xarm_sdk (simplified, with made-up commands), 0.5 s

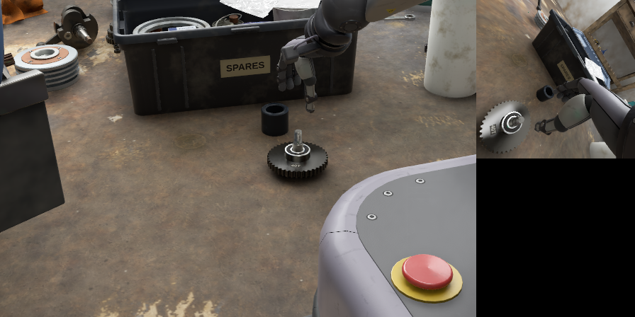R 645 39 110, 7 1 -100, 98 19 7, 62, tips 12 2 105, 18 77 106, 4 77 105, -10 77 102. Camera -249 353 561, 84 -20 -51, -26 -97 -4
arm.set_servo_cartesian([645.5, 39.1, 110.2, 175.8, 0.2, 100.7])
arm.set_gripper_position(658)
arm.move_thumb(12.2, 1.8, 104.7)
arm.move_index(17.7, 77.0, 105.7)
arm.move_middle(3.7, 76.6, 105.5)
arm.move_ring(-10.2, 77.3, 102.4)

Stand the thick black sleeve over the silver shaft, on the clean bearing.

arm.set_servo_cartesian([689.2, 24.3, 79.3, 173.0, 0.1, 100.0])
arm.set_gripper_position(661)
arm.move_thumb(12.4, 1.9, 104.5)
arm.move_index(17.6, 77.0, 105.7)
arm.move_middle(3.7, 76.7, 105.5)
arm.move_ring(-10.1, 77.5, 102.3)
